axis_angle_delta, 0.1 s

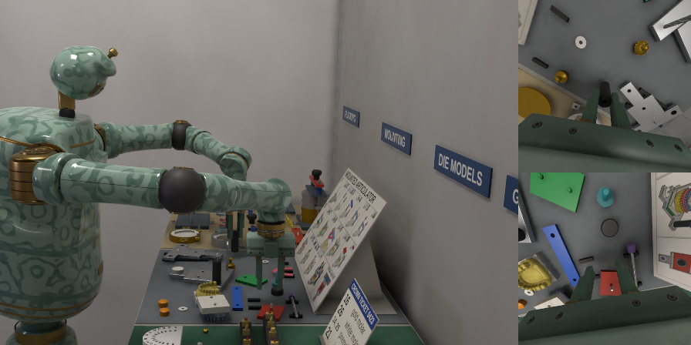R 571 -136 900, 1 -3 -100, 100 -3 1, 37. L 499 195 923, 1 0 -100, -93 -36 -1, 19. Base. Camera 441 -1476 1426, 7 98 -19, 100 -7 3

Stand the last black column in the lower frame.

right position: 0.0 0.0 0.0
left position: -0.5 -3.1 3.3; rotation: -0.02 0.01 -1.00 1.7; gripper: 1.0
base: 0.0 0.0 0.0
